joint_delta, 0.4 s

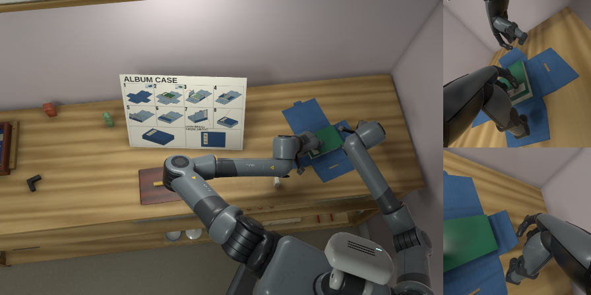R joints 49 13 -45 81 22 -90 58, 627 17 835, -19 0 -98, 98 -6 -19, 29, tips 17 15 108, 27 77 109, 6 44 75, -13 40 67. L joints 28 72 -55 125 33 -43 44, 525 161 808, 9 -4 -100, -87 49 -10, 37, tips 17 -9 114, 27 -83 116, 6 -44 75, -13 -40 66. Torso joints 589. Base. Camera -114 195 2209, 34 17 -93, 44 -90 0

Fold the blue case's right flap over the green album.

R487511496529495506486499t500500500i500500501m500500500r500500500 L507491490490507489493503t500500500i500495502m500501500r500500500 B500500500
